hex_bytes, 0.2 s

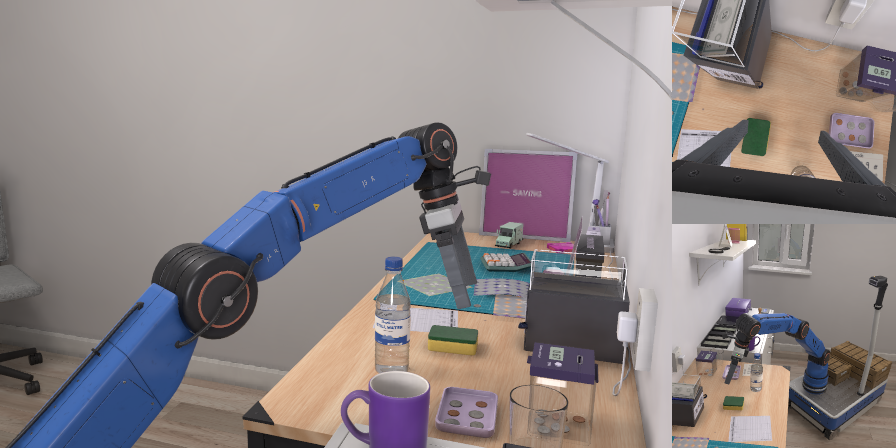R 244 389 1178, 29 95 -9, -28 0 -96, 128. Camera 536, 0 22 98, 100 0 0

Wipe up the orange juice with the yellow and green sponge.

done
